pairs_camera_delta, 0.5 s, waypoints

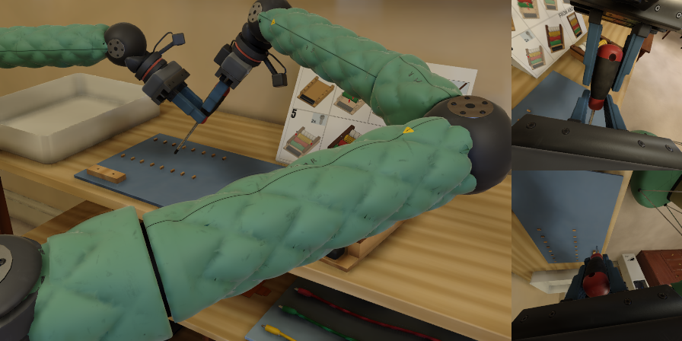R -88 -141 1148, -56 67 49, -24 43 -87, 33. L -112 -118 1166, 74 66 11, -24 42 -87, 27. Base. Camera 611, 0 -90 -44

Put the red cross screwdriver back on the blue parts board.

R: position x=+0 y=+0 z=+0 rotation rx=+0.0 ry=-0.1 rz=+0.0 grip=+23 | L: position x=+0 y=+0 z=+0 rotation rx=+0.0 ry=+0.0 rz=+0.0 grip=-26 | base forward=+0 left=+0 turn_left=+0.0
